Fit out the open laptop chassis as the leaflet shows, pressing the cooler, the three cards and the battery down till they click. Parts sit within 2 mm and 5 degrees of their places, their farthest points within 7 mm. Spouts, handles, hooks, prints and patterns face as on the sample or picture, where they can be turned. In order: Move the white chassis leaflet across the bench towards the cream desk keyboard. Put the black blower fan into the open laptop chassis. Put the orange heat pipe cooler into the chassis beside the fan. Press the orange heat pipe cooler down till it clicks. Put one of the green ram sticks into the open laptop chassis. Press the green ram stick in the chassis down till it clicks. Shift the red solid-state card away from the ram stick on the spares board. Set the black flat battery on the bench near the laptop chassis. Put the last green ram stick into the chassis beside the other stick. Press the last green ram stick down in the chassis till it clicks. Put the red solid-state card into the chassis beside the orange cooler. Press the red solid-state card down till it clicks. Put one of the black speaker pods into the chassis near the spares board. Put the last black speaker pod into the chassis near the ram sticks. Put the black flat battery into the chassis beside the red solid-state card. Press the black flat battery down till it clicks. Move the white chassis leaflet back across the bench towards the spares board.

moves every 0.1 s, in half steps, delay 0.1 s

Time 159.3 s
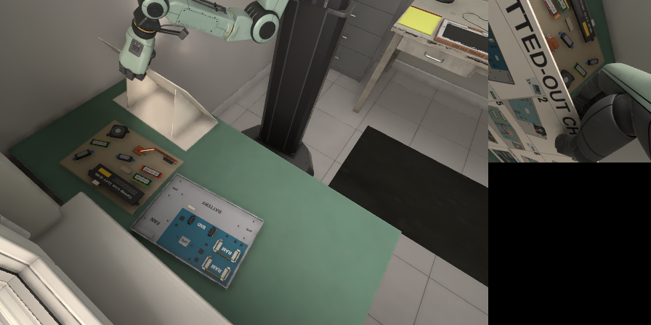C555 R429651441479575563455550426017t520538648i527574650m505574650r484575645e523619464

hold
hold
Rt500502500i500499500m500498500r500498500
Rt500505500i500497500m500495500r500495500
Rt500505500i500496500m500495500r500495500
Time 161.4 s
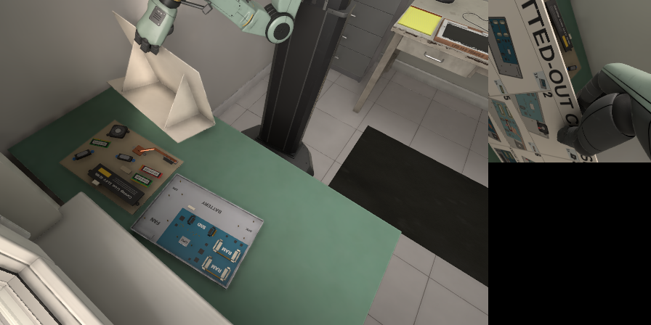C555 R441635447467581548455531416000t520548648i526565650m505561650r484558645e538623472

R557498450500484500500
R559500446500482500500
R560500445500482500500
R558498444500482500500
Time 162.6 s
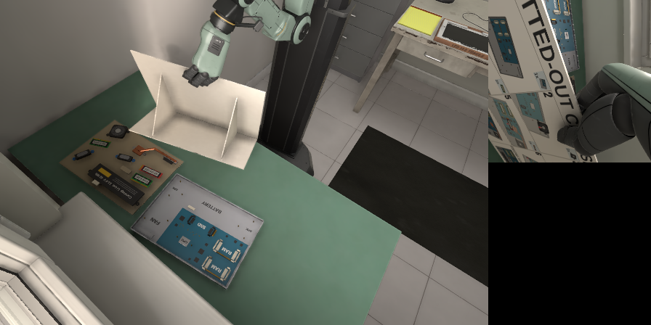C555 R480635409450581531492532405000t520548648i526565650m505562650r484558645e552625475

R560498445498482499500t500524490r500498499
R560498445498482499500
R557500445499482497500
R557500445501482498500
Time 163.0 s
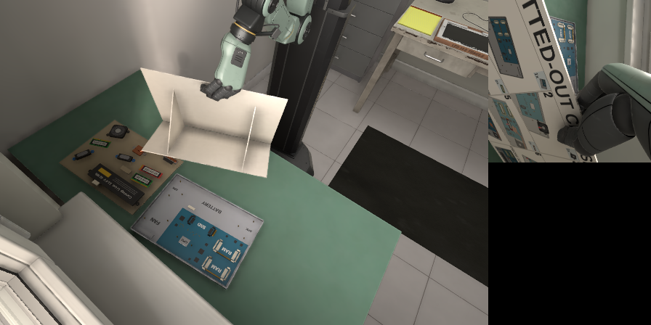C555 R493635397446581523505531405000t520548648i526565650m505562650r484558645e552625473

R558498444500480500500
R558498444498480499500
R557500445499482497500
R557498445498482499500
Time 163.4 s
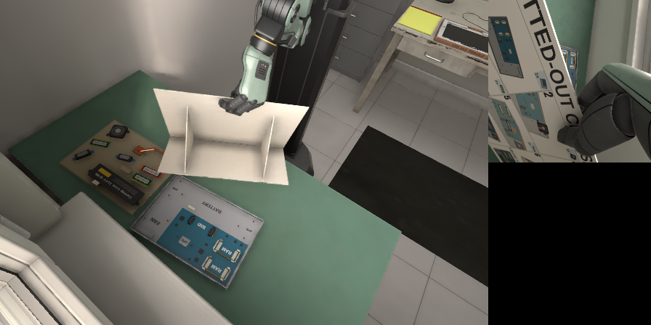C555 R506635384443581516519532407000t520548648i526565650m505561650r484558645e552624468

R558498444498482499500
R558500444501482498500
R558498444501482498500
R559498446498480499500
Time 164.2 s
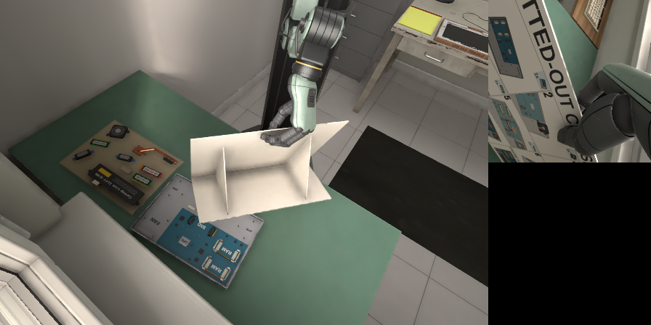C555 R533635358441581499544531416000t520548648i526565650m505561650r484558645e554622453

R558498444498482499500
R557498445499480497500
R557498445501480498500
R557498445500482500500
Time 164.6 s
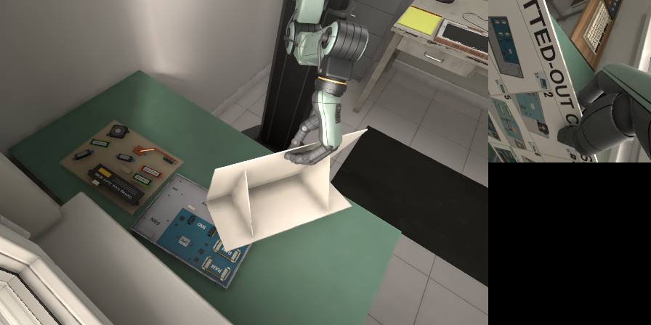C555 R546635345442581491556531424000t520548648i526565650m505561650r484558645e557618443

R557498445498482499500
R558498444498480499500
R558498444498480499500
R553498450498484499500
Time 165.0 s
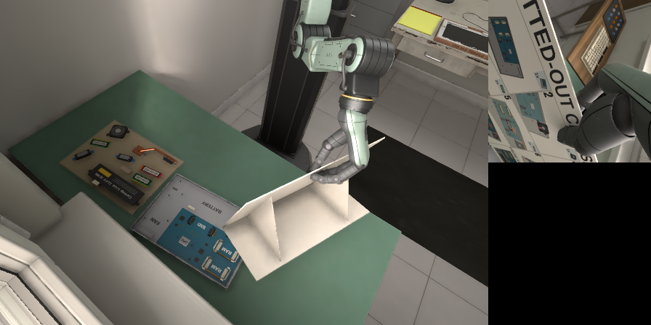C555 R559635332444581483566532432000t520548648i526565650m505561650r484558645e561614434

R532498471498490499500t499524490i500482492
R511498492
hold
hold
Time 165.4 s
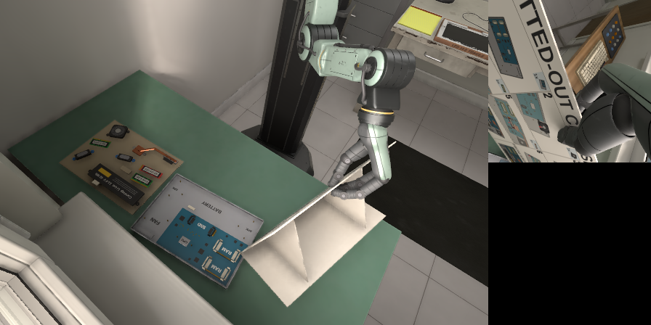C555 R565635326445581479571531437000t520548648i526565650m505561650r484558645e562613431

hold
R500498500
R513502486500496500500
R537506465500488500500
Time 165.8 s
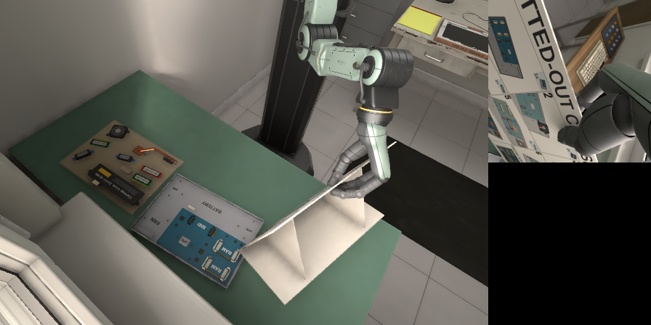C555 R565635326445581479571531437000t520548648i526565650m505561650r484558645e562612430

R553514450500484500500
R556524447500482500500
R552532452500484500500
R547534458501488503500
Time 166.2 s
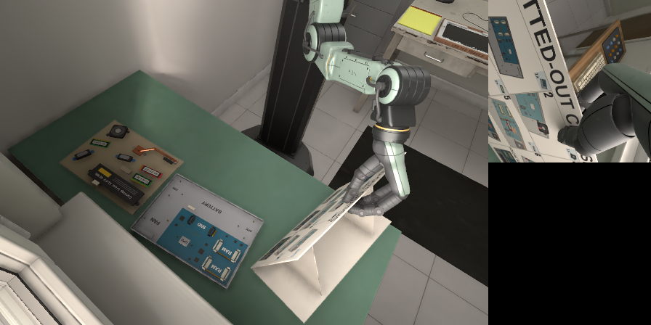C555 R576640315448581473578532446000t520548648i526565650m505561650r484558645e566607422

R544534464505492507500
R542532467508494511500
R542528469509496513500
R537528474511498514500
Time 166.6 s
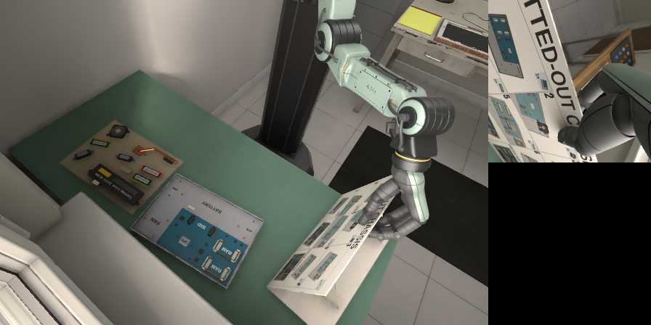C555 R586647306444579474578540452000t519547648i526565650m505562650r484559645e573598412

R529526481510500511500
R520520490507500508500
R512514499505500504500
hold
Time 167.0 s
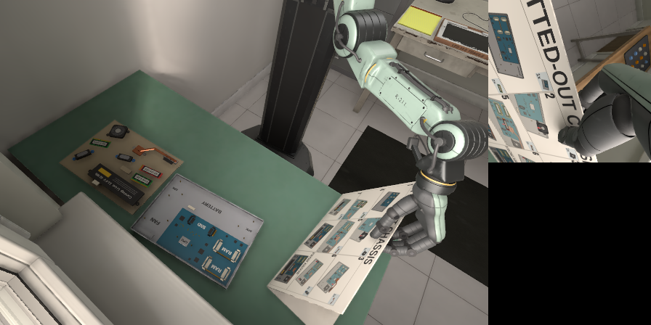C555 R592650301437575479574549455000t519547648i526564650m505562650r483559645e579588404

R497506505
hold
R497506505502500501500
hold
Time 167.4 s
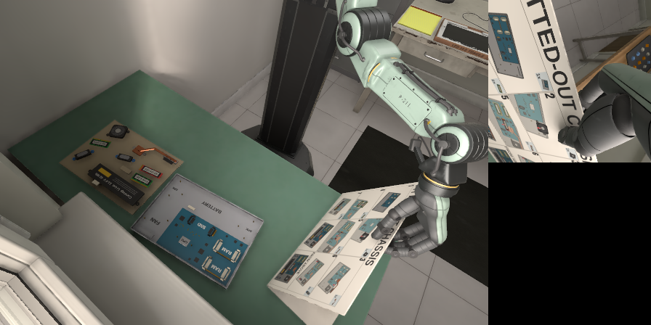C555 R592650301437575479574549455000t519547648i526564650m505562650r483559645e579588404

hold
Rt500513496i501492497m500496498r500499500
Rt500499500i500499500m500499500r500499500
Ri500501500m500501500r500501500
hold
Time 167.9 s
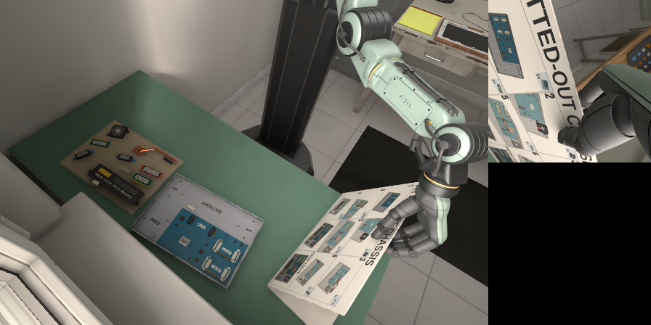C555 R592650301437575480574550455000t519546649i526565650m505562650r483559646e579588404

Rt500500499i500501500m500501500r500502500
Rm500501500r500502500
Rt500496500i499505500m500505500r500505500
Rt501492500i500511500m500513500r501508499
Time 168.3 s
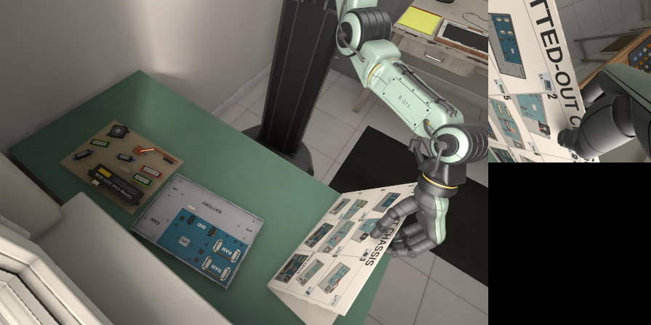C555 R592651302437575480574550455002t519545648i526567650m505564650r483562646e579589405

Rt501491500i501514499m500513499r500513500
Ri502509499m500508499r500513501
Ri501501500m500502500r500508500
Ri501497500
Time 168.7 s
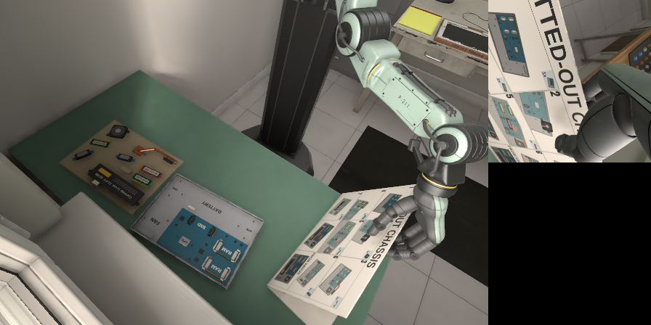C555 R591651302437575480574550455024t520536648i527581649m505577649r484576646e578589405

R501498498i500496500
R504494497t500500501i500498500
R507486495
R511476492
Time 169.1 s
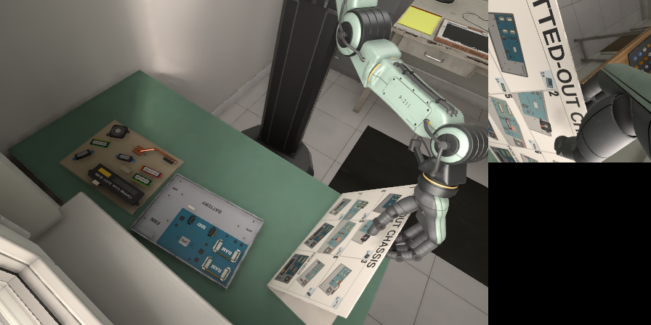C555 R592650301437575480574550455023t520535649i527577650m505577650r484578645e579587404

R517464488
R521452484
R521452484
R518458486
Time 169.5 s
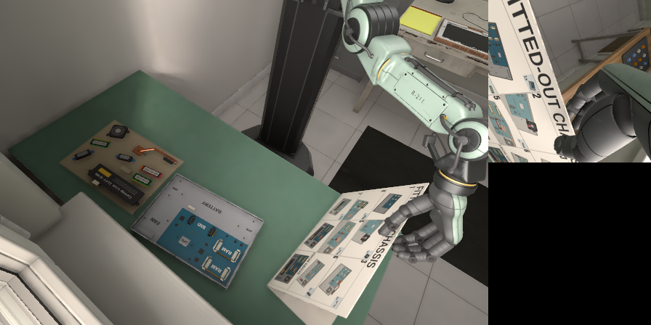C555 R596642298437575480574550455022t520535649i527577650m505577650r484578645e582582400

R512472493
R507484495
hold
R501496498
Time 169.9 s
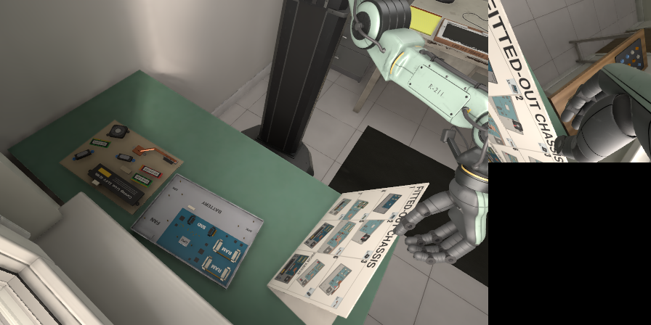C555 R598636297437575480574550455022t520535649i527577650m505577650r484578645e583579399

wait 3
Rt500499500i500502501m500499499
Rt500489502i499514503m501491493r500494497
Rt499472503i496529503m502478473r501479482
Rt500461500i494540498m502478455r503469457
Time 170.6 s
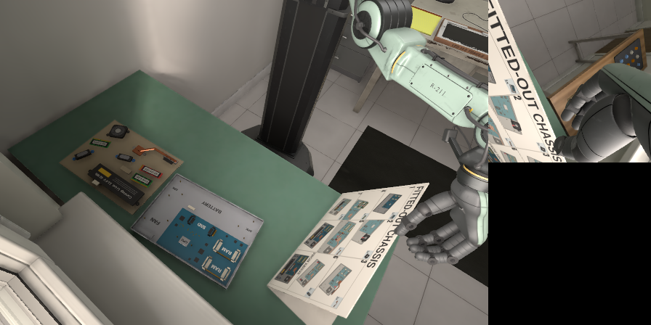C555 R599636297437575480574550455026t520532650i527582651m505574647r484576644e583579399

Rt501468497i494529496m502488453r503479445
Rt500479496i496518496m501497473
Rm500499490r500503481
Rm500500495r500502493
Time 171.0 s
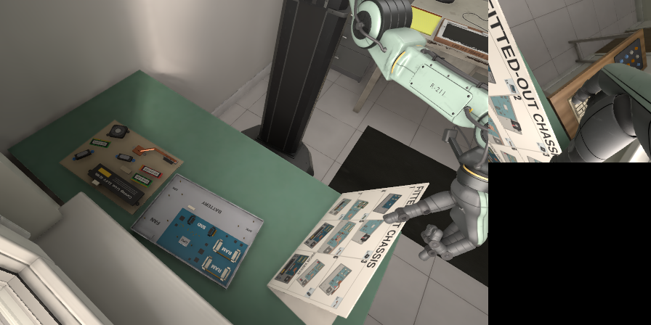C555 R599636297437575480574550455076t520492649i520622649m508552594r487546587e583579399

hold
R496498503500502500500t500504501i500497501
R491492505501506498500t500508501i500493501
R480484508502514496500t501510501i500491501
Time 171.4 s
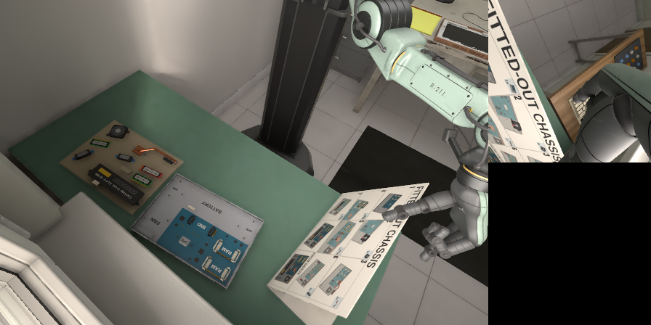C555 R598636297437575481574550454077t519490648i520621650m508552589r487548580e583579399

R465474512504524495500t500510500i500490500
R447464514505534494500t500510500i500491500
R430458515504542491500t500510500i500490500
R415460515504548491500t500509498i500490495
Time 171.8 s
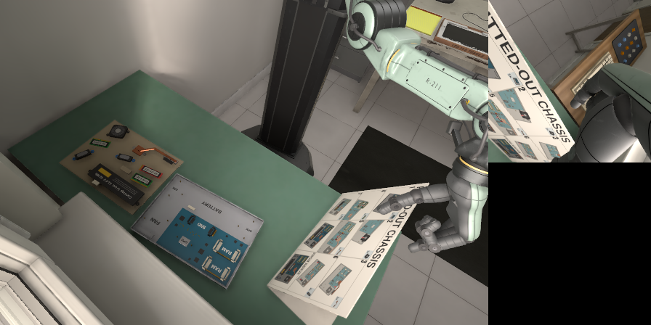C555 R589629300438579496565548441057t519504649i520608650m508552589r487548580e578580398

R404464511505552489500t500510492i500490490
R397468510505554489500t501511486i501491486
R396472512503554488500t502510483i500496492
R396476514502552487500t501505490i501496492
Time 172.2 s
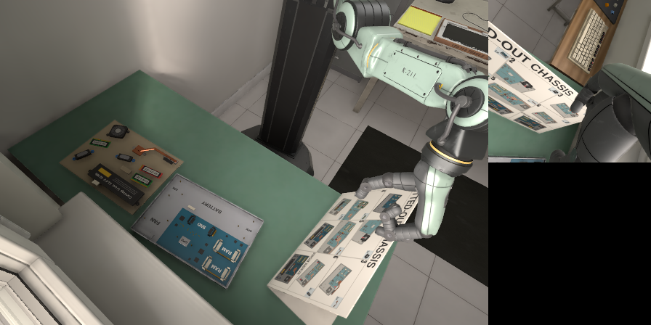C555 R571622304447583519544545423037t520517641i520594640m508552589r487548580e570580396

R395478516499552488500t500502494i501497493
R396482519498554490500t500501498i501498495
R396486523496554489500t501501498
R397490526494552488500t501500499
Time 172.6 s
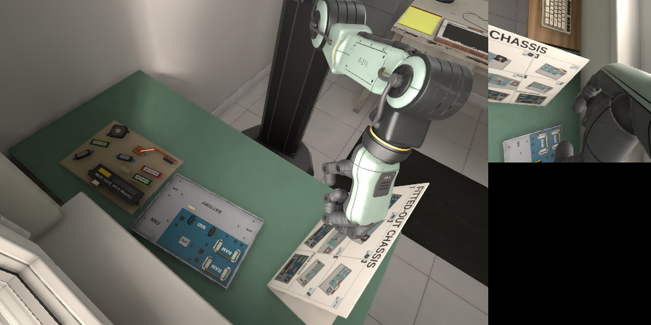C555 R545617309470588537509541409029t521523629i522590630m508552589r487548580e553581396

R398490528494552490500
R397490530494554490500
R398492533493554492500
R400494536492554494500
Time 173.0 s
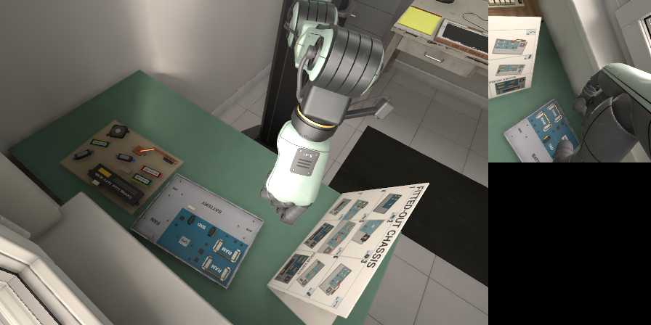C555 R523616315495592539474537411029t522523628i522590630m508552589r487548580e541585400

R401494539489554495500
R401496543489554495500
R402496546489554495500
R405498550490554497500
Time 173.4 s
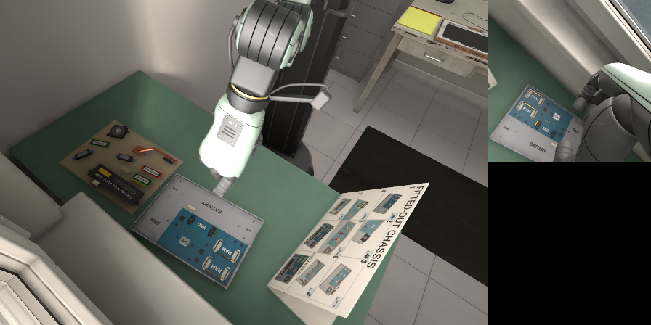C555 R501614324515595529441532426029t522523628i522590630m508552589r487548580e530590407

R407498551489554499500
R410498552488554501500
R411498555488554503500
R412500558489554504500
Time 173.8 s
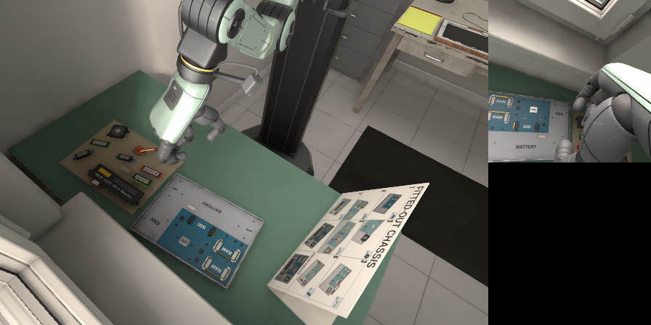C555 R481614335525596511415527455029t522523628i522590630m508552589r487548580e522594414

R413500560489554504500
R416500564490556506500
R418500565489556508500
R420502564491554509500
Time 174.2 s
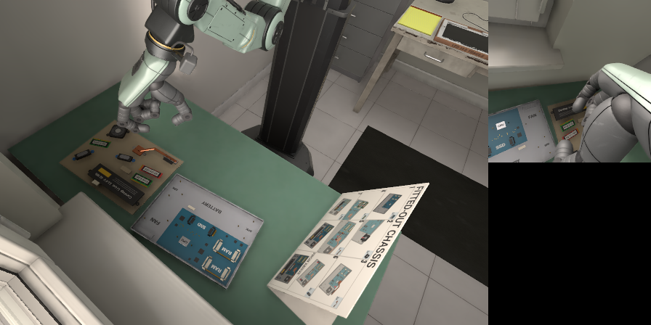C555 R462614348522597491403521493029t522523628i522590630m508552589r487548580e517598422

R423504567491554509500
R424502570493556510500
R426504571495556511500
R427504574496556513500
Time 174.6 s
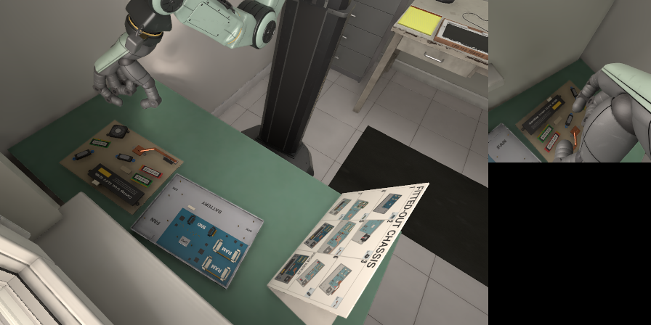C555 R443614363509597477407516534029t522523628i522590630m508552589r487548580e513600428

R430506575496558513500
R432506576497558512500
R434506577498556513500
R436508578502556514500
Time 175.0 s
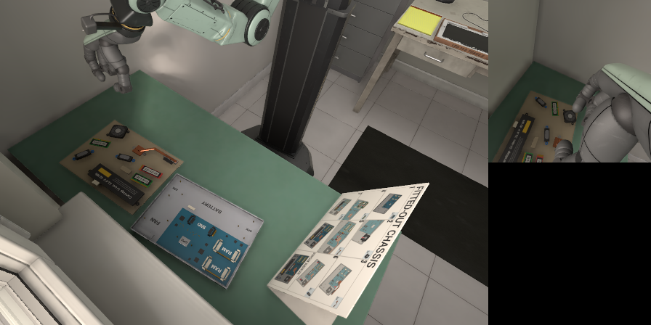C555 R427616380489596474430511570029t522523628i522590630m508552589r487548580e509600431

R439510580502558514500
R440512582503558512500
R442514583505558513500
R444516580506556512500
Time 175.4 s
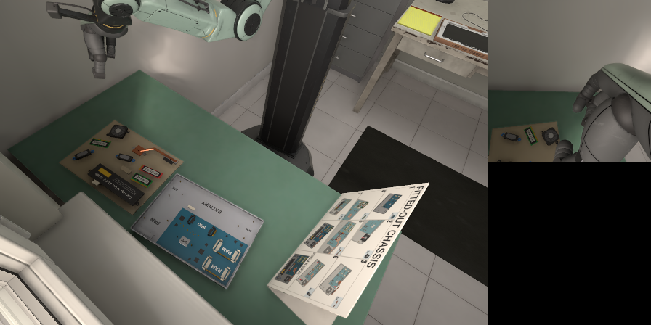C555 R412618399469594485467504594029t522523628i522590630m508552589r487548580e502597433

R447520572506554510500
R453522560506546510500
R461522544505536507500
R474516527504526506500
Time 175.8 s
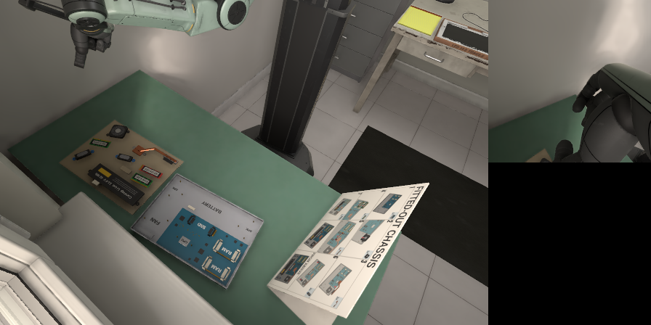C555 R400623415460591502504499600029t522523628i522590630m508552589r487548580e492588433

R485508513501514503500
R493504505500506500500
hold
hold
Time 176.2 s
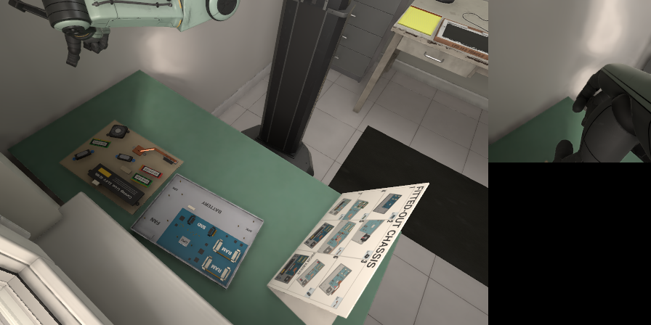C555 R397625418459591508515498599029t522523628i522590630m508552589r487548580e490585432

hold
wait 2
R502504501
R502512501e502512501
R500520500e500522500
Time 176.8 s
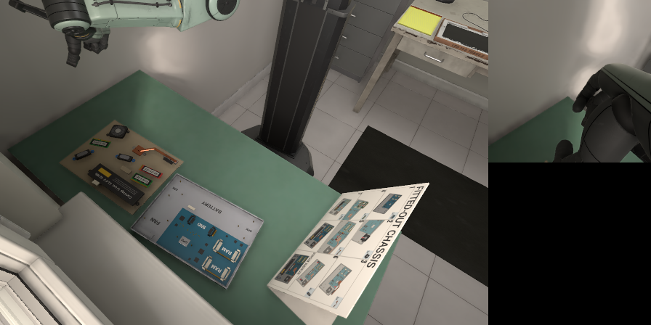C555 R397625418459591507514498599029t522523628i522590630m508552589r487548580e490586432

R500526500e500530500
R498534499e500536500
R500542500e500540500
R500546500e502542501
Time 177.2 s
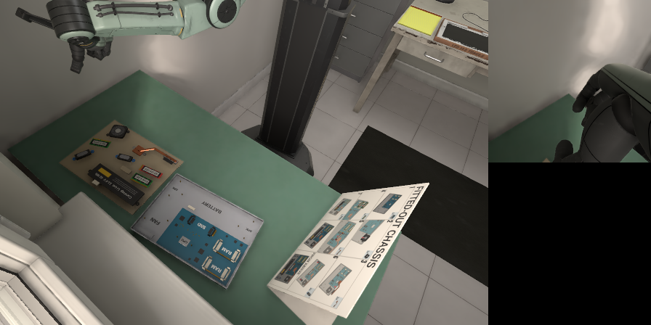C555 R397633418459591507514498599029t522523628i522590630m508552589r487548580e490594432

R500550500e502542501
R500548500e502542501
R500542500e500542500
R500542500e500542500
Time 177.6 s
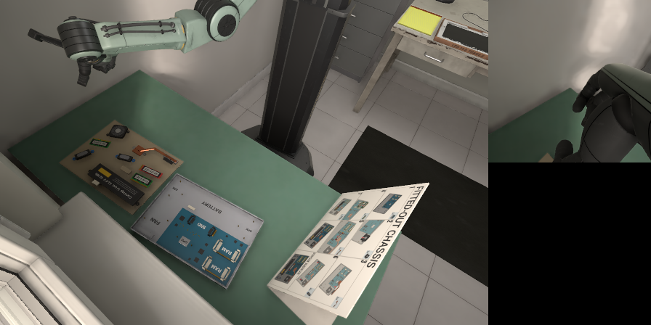C555 R397643418459591507514498599029t522523628i522590630m508552589r487548580e490603432

R502542501e500542500
R502538501e502540501
R500534500e501538498
R500538500e501540498
